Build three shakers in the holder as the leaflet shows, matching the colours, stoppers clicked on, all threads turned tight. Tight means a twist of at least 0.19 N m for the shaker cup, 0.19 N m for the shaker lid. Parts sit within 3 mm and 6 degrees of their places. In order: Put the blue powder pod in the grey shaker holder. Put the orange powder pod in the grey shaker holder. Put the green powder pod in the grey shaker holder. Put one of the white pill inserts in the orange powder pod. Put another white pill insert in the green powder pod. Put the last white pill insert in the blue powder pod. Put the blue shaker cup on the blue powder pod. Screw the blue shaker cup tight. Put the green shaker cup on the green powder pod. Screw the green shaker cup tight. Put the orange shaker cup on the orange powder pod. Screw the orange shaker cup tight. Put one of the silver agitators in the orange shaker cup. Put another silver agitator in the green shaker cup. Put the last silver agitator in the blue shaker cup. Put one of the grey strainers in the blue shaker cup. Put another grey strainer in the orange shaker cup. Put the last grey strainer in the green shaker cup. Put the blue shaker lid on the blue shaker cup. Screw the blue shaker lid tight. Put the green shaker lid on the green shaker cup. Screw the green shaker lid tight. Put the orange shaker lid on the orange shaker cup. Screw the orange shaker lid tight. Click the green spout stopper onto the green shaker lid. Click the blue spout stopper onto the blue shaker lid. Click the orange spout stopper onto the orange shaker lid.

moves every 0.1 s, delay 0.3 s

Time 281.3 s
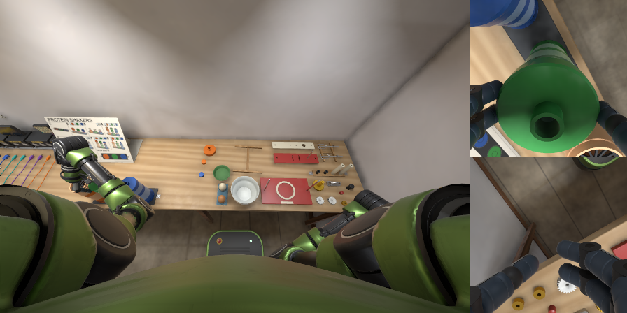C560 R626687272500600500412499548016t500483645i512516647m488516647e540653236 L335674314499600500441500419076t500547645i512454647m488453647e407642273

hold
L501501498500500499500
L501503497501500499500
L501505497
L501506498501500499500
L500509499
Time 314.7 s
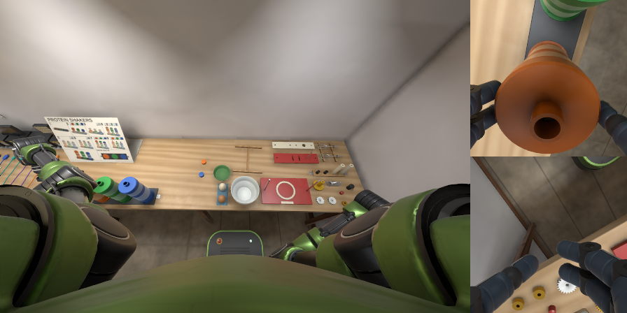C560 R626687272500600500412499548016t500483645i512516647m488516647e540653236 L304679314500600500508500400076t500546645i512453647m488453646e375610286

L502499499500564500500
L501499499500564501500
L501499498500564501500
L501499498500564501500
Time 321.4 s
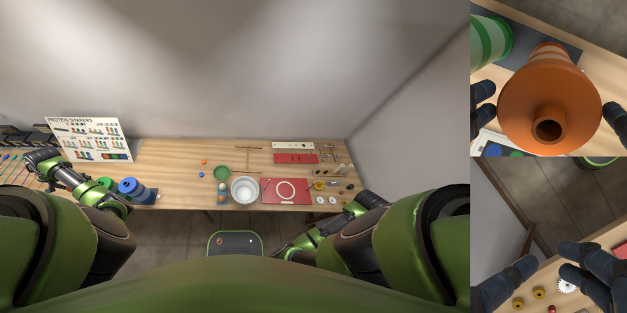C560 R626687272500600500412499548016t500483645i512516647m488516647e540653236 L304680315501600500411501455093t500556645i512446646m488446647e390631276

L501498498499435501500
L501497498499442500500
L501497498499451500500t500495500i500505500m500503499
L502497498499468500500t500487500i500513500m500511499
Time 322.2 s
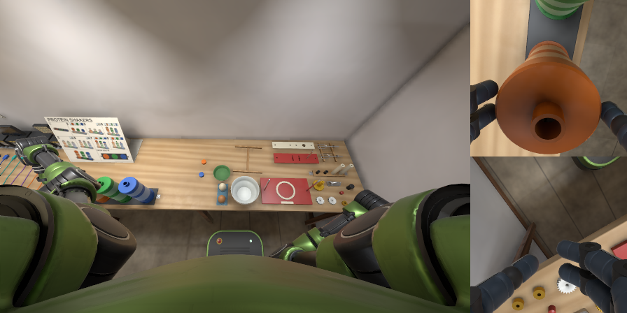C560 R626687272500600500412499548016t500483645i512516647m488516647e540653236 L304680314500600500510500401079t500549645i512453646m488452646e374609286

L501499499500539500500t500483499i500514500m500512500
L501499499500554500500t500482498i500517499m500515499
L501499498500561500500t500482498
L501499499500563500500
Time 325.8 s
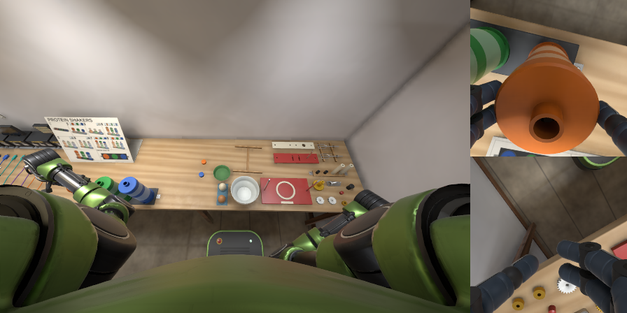C560 R626687272500600500412499548016t500483645i512516647m488516647e540653236 L304680315500600499400500492076t500546645i512454646m488453646e394636272

L501499500500503500500
hold
hold
L501498500t500487500i500510500m500513500
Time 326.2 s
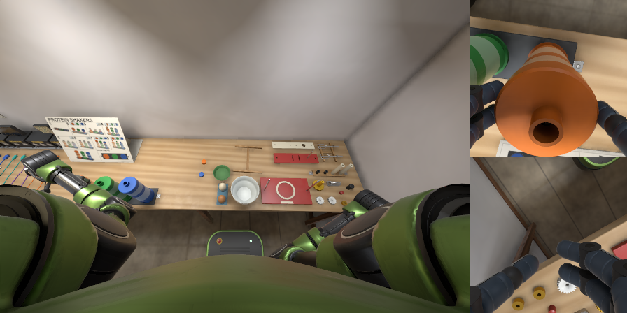C560 R626687272500600500412499548016t500483645i512516647m488516647e540653236 L303680315500600500400500497075t500546645i512454646m488453646e395636271

Lt500496500i500503500m500504500
L501497500t500501500i500499500m500499500
L501495500t500502500i500498500m500498500
L501488500t500503500i500497500m500497500
L501481499t500504500i500496500m500496500
L502473498t500510500i500491500m500492500
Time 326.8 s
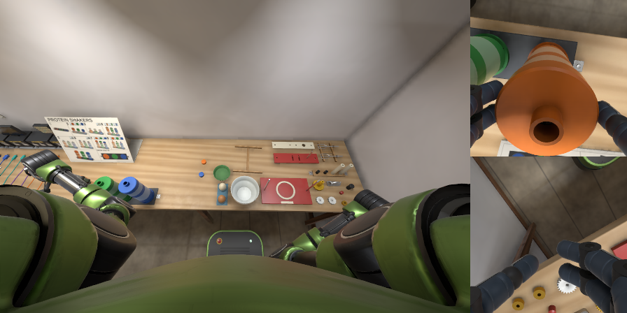C560 R626687272500600500412500548016t500483645i512516647m488516647e540653236 L304679315500600500400500498079t500548645i512452646m488451646e395636271

L504468496t500508500i500493500m500494500
L513467490500497500500t500505500m500497500
L522468484500495500500t500494500i500505500m500505500
L528476480500494500500t500487500i500512500m500512500
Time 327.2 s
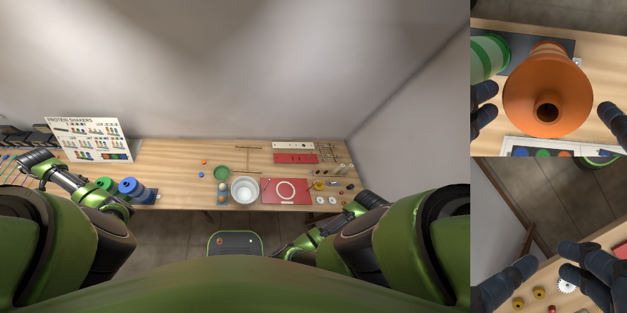C560 R626687272500600500412499548016t500483645i512516647m488516647e540653236 L304673315500600500400500499094t500556645i512445647m488445647e394636271

L527483481500494500500t500487500i500512500m500512500
L520491486t500487500i500512500m500512500
Lt500487500i500512500m500512500
Lt500488500i500512500m500512500
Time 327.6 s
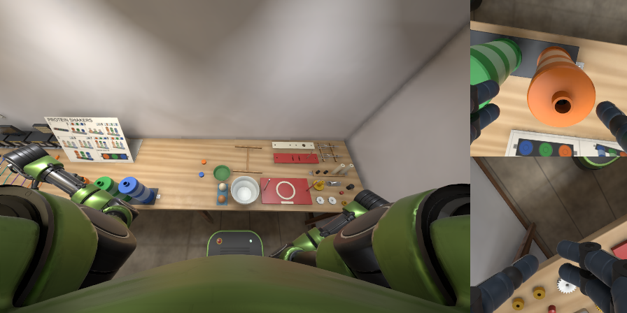C560 R626687272500600500412500548016t500483645i512516647m488516647e540653236 L310665310499600500400499494076t500547645i512453647m488453647e398639269

Lt500498500i500502500m500502500
Lt500493499i500506499m500506499
Lt500499500i500501500m500501500
Lt500492499i500506499m500506499
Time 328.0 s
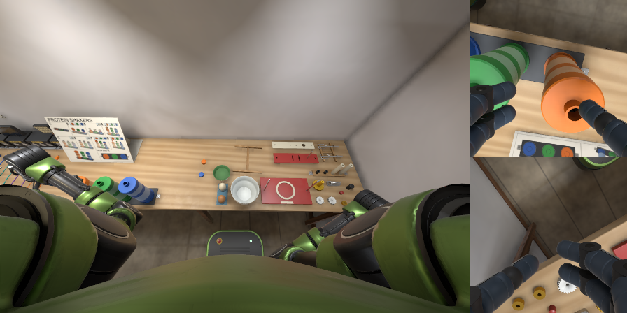C560 R626687272500600500412500548016t500483645i512516647m488516647e540653236 L313664308500600500400500492052t500534645i512465647m488465647e399640268

Lt500500501i500502501m500503501
Lt500495500i500504500m500504500 B500502500
Lt500502501i500500501m500500501 B500506500
Lt500502500 B500511500
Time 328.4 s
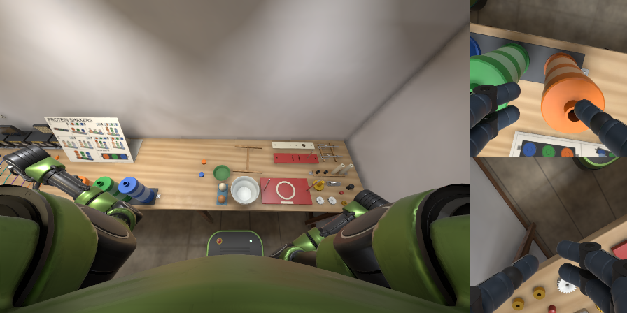C560 R626687272500600500412499548016t500483645i512516647m488516647e540653236 L313664308500600500400500492044t500530645i512469646m488469646e399640268

Lm500499500 B500518500
B501524500
B501531500
B501536500
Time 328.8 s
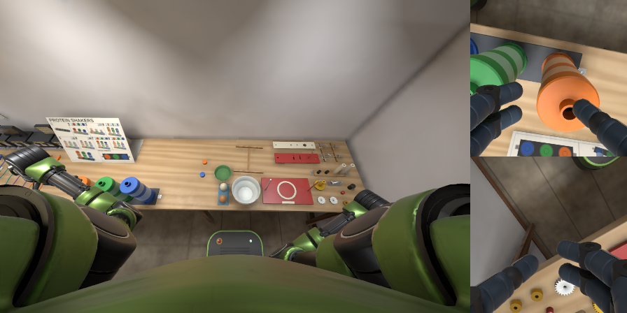C560 R625688272499600500412499548016t500483645i512516647m488516647e540653236 L312663308499600500400499492046t500532645i512469647m488469647e399640268

B501542500
B501546500
B501550500
B501554500
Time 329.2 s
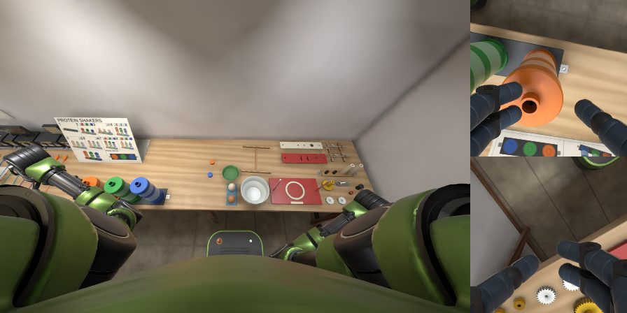C560 R626687272499600500412499548016t500483645i512516647m488516647e539653236 L313664308500600500400500492046t500532645i512469647m488469647e399640268

B501558500
B501562500
B501564500
B501566500
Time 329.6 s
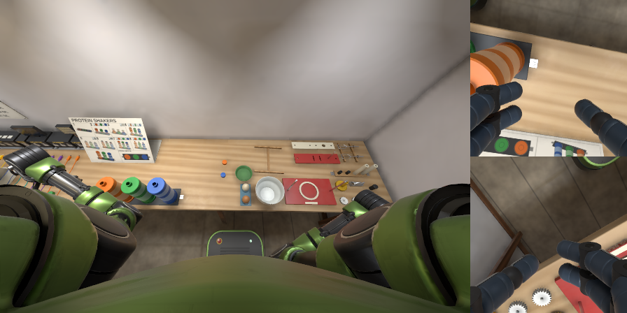C560 R626687272500600500412499548016t500483645i512516647m488516647e543653236 L313664308500600500400500492046t500532645i512469647m488469647e402640268

B501567499
B502568499
B502568500
B501568500
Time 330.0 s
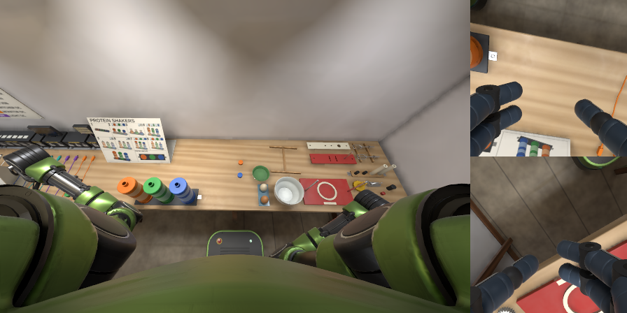C560 R626687272500600500412499548016t500483645i512516647m488516647e540653236 L313664308500600500400500492046t500532645i512469647m488469647e399640268

B501567500
B501565500
B501563500
B501560500
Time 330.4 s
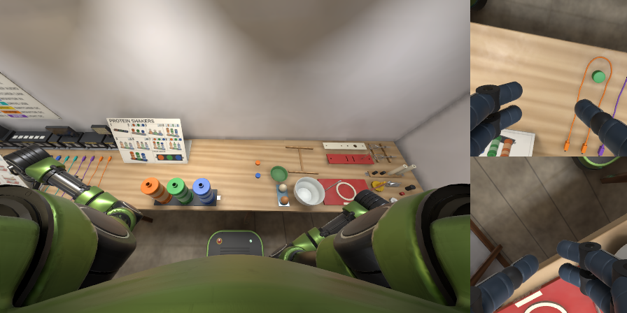C560 R626687272500600500412500548016t500483645i512516647m488516647e540653236 L313664308500600500400500492046t500532645i512469647m488469647e400640268

B501556500
B501552500
B501549500
B501544500
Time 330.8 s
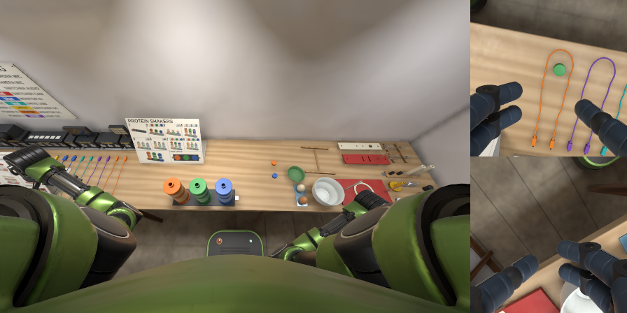C560 R627687272500600500412500548016t500483645i512516647m488516647e544653236 L313664308500600500400500492046t500532645i512469647m488469647e403640268

B501538500
B501533500
B500528500
B500521500
